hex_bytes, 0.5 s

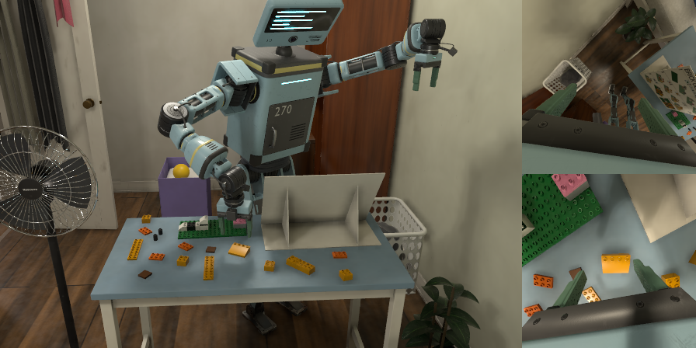R -85 753 1321, 3 99 11, 98 0 -21, 84. L 628 314 1675, 0 100 0, -77 0 -64, 110. Base. Camera 828, 0 38 93, 100 0 0

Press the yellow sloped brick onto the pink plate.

77F88490F7CA826A1A3BC800800800800800800000800800800
